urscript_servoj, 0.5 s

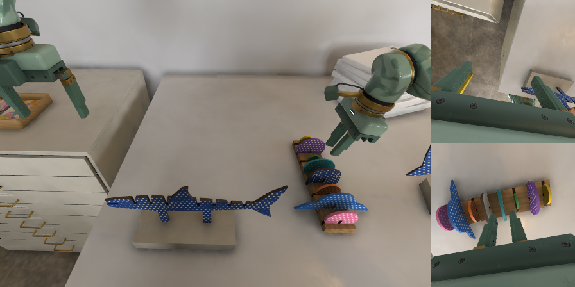R joints 99 55 -92 91 -112 98 -83, 533 -303 120, 4 17 -98, 100 -3 4, 23. L joints 121 54 -99 91 147 -124 81, 504 327 249, 0 0 -100, 0 -100 0, 110. Torso joints 316. Base. Head 0 43. Camera 157 0 486, 73 0 -69, 0 -100 0
servoj([1.7308, 0.9641, -1.6030, 1.5809, -1.9588, 1.7030, -1.4527]) # right
rq_move(203) # right
servoj([2.1114, 0.9401, -1.7225, 1.5909, 2.5659, -2.1640, 1.4088]) # left
rq_move(0) # left
set_torso([0.316])
set_base([0.000, 0.000, 0.0000])
set_head([-0.0009, 0.7577])

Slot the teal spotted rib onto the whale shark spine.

servoj([1.6632, 0.9375, -1.6145, 1.5398, -1.9554, 1.6520, -1.4544]) # right
rq_move(219) # right
servoj([2.1118, 0.9405, -1.7228, 1.5917, 2.5661, -2.1642, 1.4094]) # left
set_base([0.000, 0.000, -0.0001])
